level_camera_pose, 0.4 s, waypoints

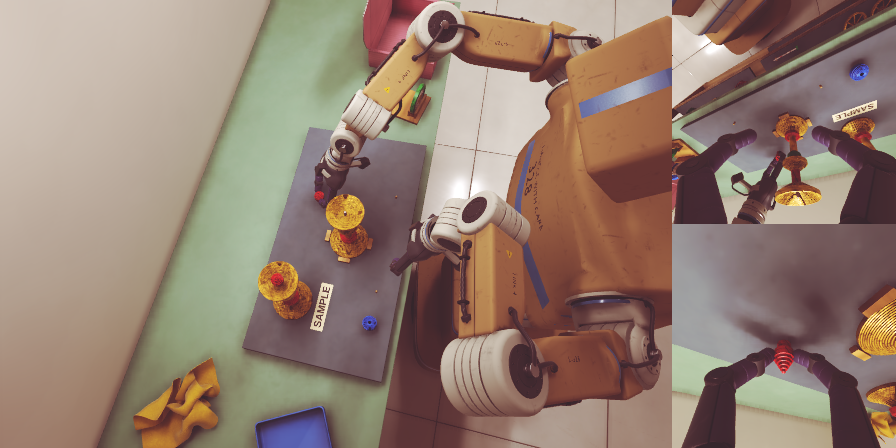R -116 984 480, -36 93 -11, 29 0 -96, 18, tips 0 -18 145, 0 17 146. L 77 858 294, -25 95 19, -61 0 -79, 60, tips 0 39 138, 0 -38 138. Base. Camera 1853, -7 92 38, 100 8 0
R471746370464593489529500404018t500500500i500500500 L519715324475595519439500421060t500500500i500500500 B500500500

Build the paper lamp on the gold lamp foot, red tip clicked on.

R472730369465593488532500405003t500514494i500479491 Li500499500
